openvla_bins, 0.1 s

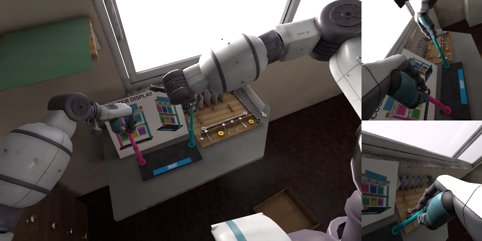R 42 -45 784, 6 64 77, 47 -70 54, 6, tips 18 44 153, 31 70 154, 6 72 154. L -213 41 730, 6 63 77, -61 63 -47, 4, tips 24 -44 153, 30 -66 154, 6 -70 156. Base. Camera 865, -5 -64 -77

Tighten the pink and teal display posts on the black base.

127 128 128 128 125 124 16 128 127 128 128 128 128 128 128 128 128 127 129 129 125 123 10 128 128 128 128 128 128 128 128 128 128 128 128
